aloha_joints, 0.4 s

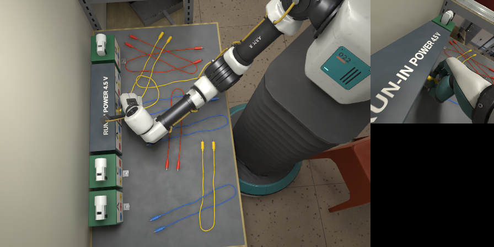R joints 25 12 57 -29 -89 126, 462 -465 34, 23 -16 -96, -56 -83 1, 0, tips 18 37 106, 18 57 108, 6 45 62, -10 43 56, -22 42 51. Torso joints 418. Base. Camera 554 -40 1094, -20 -20 -96, -71 70 0
[0.430, 0.210, 1.000, -0.506, -1.553, 2.207, 0.00, 0.018, 0.037, 0.106, 0.018, 0.057, 0.108, 0.006, 0.045, 0.062, -0.010, 0.043, 0.056, -0.022, 0.042, 0.051, 0.418, 0.000, 0.000, 0.000]

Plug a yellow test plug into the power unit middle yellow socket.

[0.449, 0.211, 0.983, -0.506, -1.548, 2.201, 0.00, 0.022, 0.061, 0.090, 0.024, 0.033, 0.088, 0.006, 0.045, 0.062, -0.010, 0.044, 0.055, -0.021, 0.042, 0.051, 0.418, 0.000, 0.000, 0.000]
